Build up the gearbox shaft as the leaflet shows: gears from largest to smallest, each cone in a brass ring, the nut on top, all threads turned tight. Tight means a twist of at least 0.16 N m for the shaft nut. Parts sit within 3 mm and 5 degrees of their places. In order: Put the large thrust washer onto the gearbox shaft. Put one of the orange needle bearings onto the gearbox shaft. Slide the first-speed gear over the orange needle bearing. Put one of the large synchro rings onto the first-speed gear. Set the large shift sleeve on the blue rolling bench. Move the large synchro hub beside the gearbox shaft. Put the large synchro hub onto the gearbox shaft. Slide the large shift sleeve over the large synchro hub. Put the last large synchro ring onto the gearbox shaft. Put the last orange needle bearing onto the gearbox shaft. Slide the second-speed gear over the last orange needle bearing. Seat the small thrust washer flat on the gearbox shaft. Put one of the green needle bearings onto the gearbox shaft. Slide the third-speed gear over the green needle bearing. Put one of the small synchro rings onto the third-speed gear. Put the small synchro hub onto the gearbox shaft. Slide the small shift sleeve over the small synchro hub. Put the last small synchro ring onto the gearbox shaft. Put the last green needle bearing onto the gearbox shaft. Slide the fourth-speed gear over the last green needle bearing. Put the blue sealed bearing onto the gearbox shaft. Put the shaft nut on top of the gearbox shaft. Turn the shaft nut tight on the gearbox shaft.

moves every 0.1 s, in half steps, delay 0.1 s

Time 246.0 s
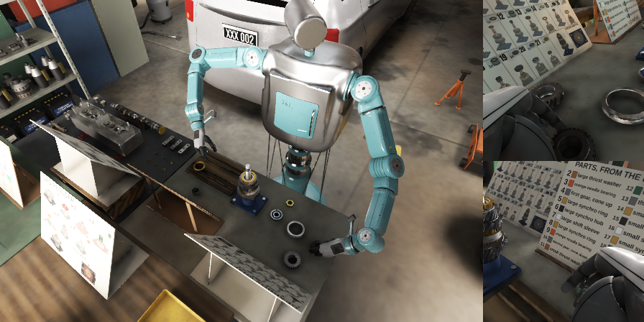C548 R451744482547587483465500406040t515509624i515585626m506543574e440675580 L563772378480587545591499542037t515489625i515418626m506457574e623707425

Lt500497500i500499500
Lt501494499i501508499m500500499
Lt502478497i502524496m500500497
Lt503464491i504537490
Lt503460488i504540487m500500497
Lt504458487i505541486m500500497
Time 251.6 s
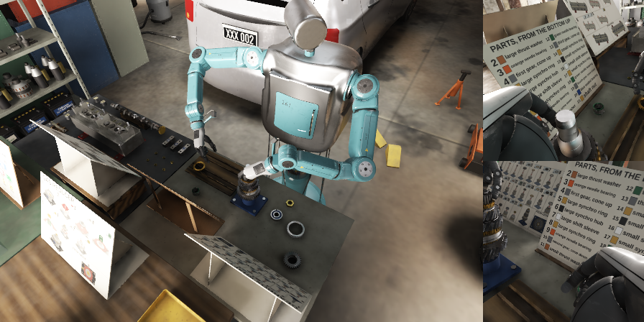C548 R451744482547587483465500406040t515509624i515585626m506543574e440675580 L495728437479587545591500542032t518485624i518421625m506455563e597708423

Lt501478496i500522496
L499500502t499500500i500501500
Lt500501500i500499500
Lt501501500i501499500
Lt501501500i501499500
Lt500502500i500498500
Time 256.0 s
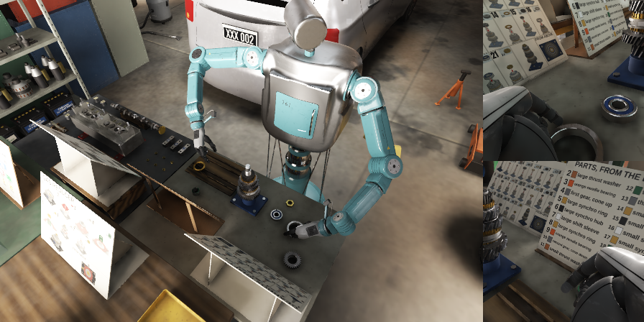C548 R451744482547587483465500406040t515509624i515585626m506543574e440675580 L543773399477584550591500542059t515504624i515402626m506457574e626713430

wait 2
Lt500495500i500504500
hold
L501498498t500495500i500503500
Lt500495500i500503500
Lt500495500i500503500
Lt500495500i500503500
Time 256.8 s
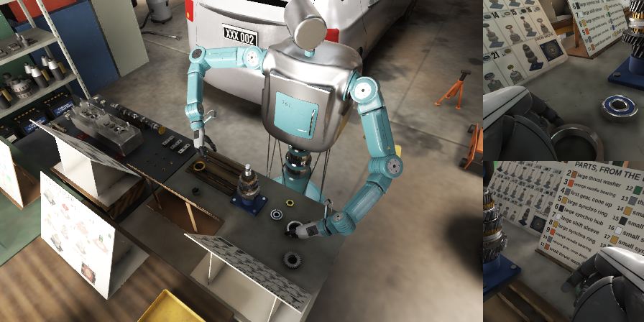C548 R451744482547587483465500406040t515509624i515585626m506543574e440675580 L543773399477584550591500542048t515496624i515409626m506457574e626713430

Lt500501500i500503500
Li500499500
Lt500491500i500507500m500500499
Lt501481499i501516500m500500497
Lt501474498i501524499
Lm500500497
Lt501475497i501525498m500500497
Li502525498m500500497
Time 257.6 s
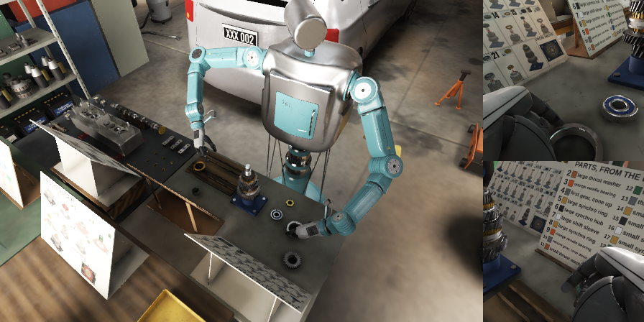C548 R451744482547587483465500406040t515509624i515585626m506543574e440675580 L543773399477584550591500542043t515493624i515411626m506456569e626713430

Lt502475497m500500497
hold
Lm500500497
L500496500
L499478502m500500497
L496456503
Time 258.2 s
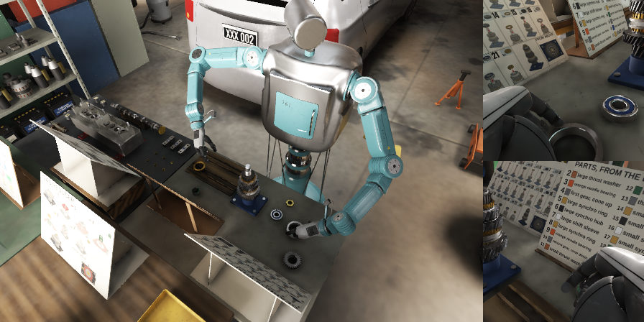C548 R451744482547587483465500406040t515509624i515585626m506543574e440675580 L543773399477584550591500542043t515492624i515411626m506456565e626713430

L489440508
L479430516m500499499
L464422529e511474481
L452414539
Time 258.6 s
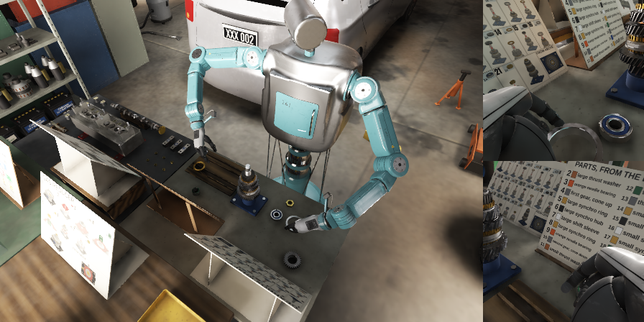C548 R451744482547587483465500406040t515509624i515585626m506543574e440675580 L541762400477584549591500542043t515492624i515411626m506456563e630709429

L447410545
L444410546
L445410544
L445410544
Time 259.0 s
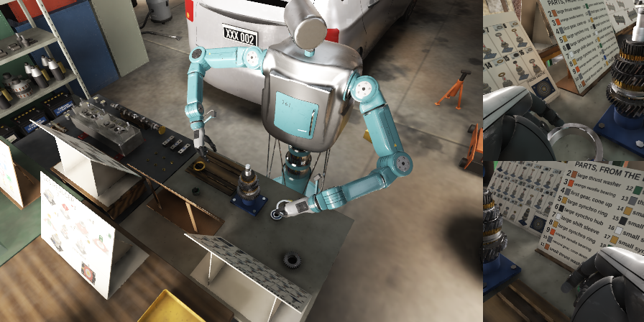C548 R451744482547587483465500406040t515509624i515585626m506543574e440675580 L530744409477584549591500542044t515492624i515411626m506455563e629705424

L445408544
L445408544
L445410544
L444412546
